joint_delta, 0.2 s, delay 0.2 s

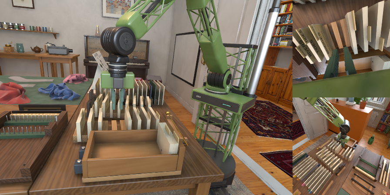R joints -1 43 89 0 48 -59, 938 21 109, 0 1 -100, -87 50 0, 16. Torso joints 577. Base. Camera 1241 492 346, -65 -69 -31, -74 67 7

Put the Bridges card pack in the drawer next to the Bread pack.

R547516470496514447500
